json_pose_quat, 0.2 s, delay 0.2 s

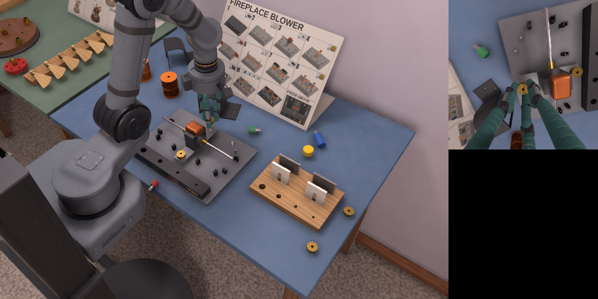R 483 2 74, -2 0 -100, -86 -51 1, 24. Base. Camera -144 -595 940, 49 43 -76, 63 -78 -3
{"arm": {"position": [0.483, 0.002, 0.074], "rotation": [0.004, 0.870, -0.494, -0.006], "gripper": 0.024}, "base": [0.000, 0.000, 0.000]}

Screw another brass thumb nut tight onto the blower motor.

{"arm": {"position": [0.482, 0.001, 0.061], "rotation": [0.001, 0.867, -0.498, -0.003], "gripper": 0.014}}
